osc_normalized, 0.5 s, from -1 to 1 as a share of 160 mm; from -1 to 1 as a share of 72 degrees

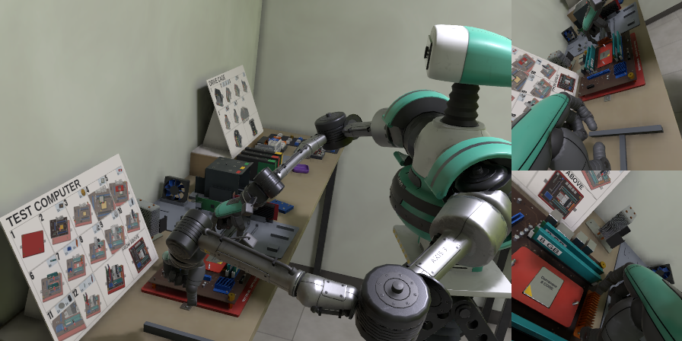R 483 -216 880, -4 -14 -99, 95 -31 1, 29, tips 15 17 124, 16 77 126, 6 44 63, -10 41 58, -20 38 54. L 526 194 967, 0 0 -100, -18 98 0, 8, tips 18 -30 107, 18 -64 108, 7 -44 74, -10 -41 66, -22 -39 60. Base. Camera 434 1057 1565, -1 -94 -35, -99 -3 10

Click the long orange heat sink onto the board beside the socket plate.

[-0.001, 0.002, -0.019, 0.000, 0.000, 0.000, 0.72, 0.000, 0.000, 0.000, 0.000, 0.000, 0.000, 0.000, 0.000, 0.000, 0.000, 0.000, 0.000, 0.000, 0.000, 0.000, 0.000, 0.000, 0.000, 0.000, 0.000, 0.000, 0.84, 0.000, 0.000, 0.000, 0.000, 0.000, 0.000, 0.000, 0.000, 0.000, 0.000, 0.000, 0.000, 0.000, 0.000, 0.000, 0.000, 0.000, 0.000]
